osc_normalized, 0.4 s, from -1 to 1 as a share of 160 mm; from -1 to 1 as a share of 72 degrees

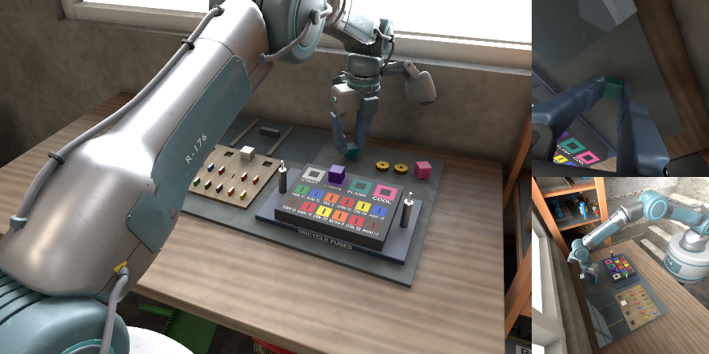R 759 -66 42, -1 0 -100, 67 -74 -1, 24. Base. Camera -29 -254 559, 71 37 -60, 44 -90 -4

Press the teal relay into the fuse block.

[-0.298, -0.109, 0.298, -0.003, -0.003, 0.241, 0.99, 0.000, 0.000, 0.000]
